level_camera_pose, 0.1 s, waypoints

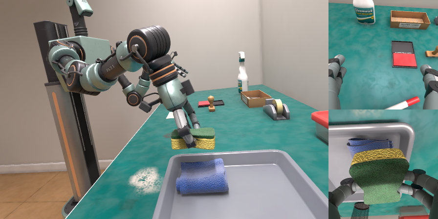R 45 186 461, 31 95 -4, 15 -1 99, 42, tips 0 -30 130, 12 29 131, -12 28 131. L 111 100 1326, 73 67 -12, -16 0 -99, 126, tips 0 75 145, 12 -74 147, -12 -74 147. Camera 282, -3 22 97, 99 13 0
R511546365531595496515499599042t500500500i500500500m500500500 L528525582573567488484500401126t500500500i500500500m500500500

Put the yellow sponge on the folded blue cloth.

R512558363531595495516500599028t500502500i500496498m500499500 L528525582573568488484500401126
